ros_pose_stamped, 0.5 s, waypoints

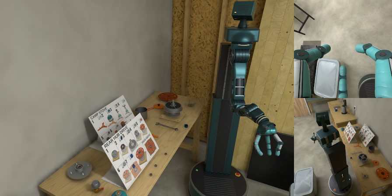R 633 88 259, 60 9 -80, -60 -61 -52, 65, tips 0 -41 152, 36 21 152, -35 20 152. Base. Camera 1612 -362 996, -89 -17 -42, -18 98 -2
pose: {position: {x: 0.6329, y: 0.0877, z: 0.2586}, orientation: {x: -0.858, y: 0.402, z: -0.266, w: 0.177}}
gripper: {position: 0.0654}
thumb: {thumb_x: 0.0000, thumb_y: -0.0409, thumb_z: 0.1520}
index: {index_x: 0.0356, index_y: 0.0206, index_z: 0.1522}
middle: {middle_x: -0.0354, middle_y: 0.0205, middle_z: 0.1525}
base: {forward: 0.0000, left: 0.0000, turn_left: 0.000}

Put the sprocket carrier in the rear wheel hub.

pose: {position: {x: 0.6345, y: 0.0864, z: 0.2588}, orientation: {x: -0.858, y: 0.403, z: -0.265, w: 0.177}}
gripper: {position: 0.0655}
thumb: {thumb_x: 0.0000, thumb_y: -0.0410, thumb_z: 0.1519}
index: {index_x: 0.0349, index_y: 0.0206, index_z: 0.1523}
middle: {middle_x: -0.0355, middle_y: 0.0204, middle_z: 0.1524}
base: {forward: 0.0436, left: -0.0016, turn_left: -0.082}
